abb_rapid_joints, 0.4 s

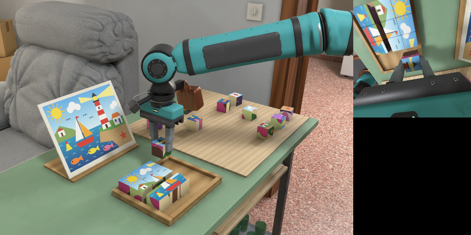R joints -30 12 92 0 76 119, 679 353 97, 0 0 -100, 100 1 0, 39. Camera 114 1014 577, 56 -72 -42, -79 -62 1
MoveAbsJ [-29.7,11.8,92.1,0.0,76.0,119.3], vmax, fine, tool0;
g_MoveTo 39.0;

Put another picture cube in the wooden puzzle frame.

MoveAbsJ [-29.7,11.9,92.4,0.0,75.6,119.3], vmax, fine, tool0;
g_MoveTo 33.1;
